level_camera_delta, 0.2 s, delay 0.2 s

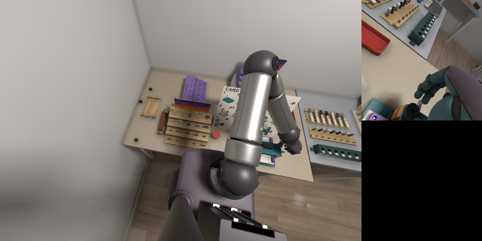R 587 766 197, 0 100 -1, 98 0 -20, 27, tips 10 24 124, 24 67 126, 6 66 125, -10 40 66, -21 39 59. Base. Camera 881, 0 90 43, 100 0 0

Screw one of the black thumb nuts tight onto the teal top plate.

R477500517500500500498t507502500i500500500m500501500r500500499l500500500 B500500500
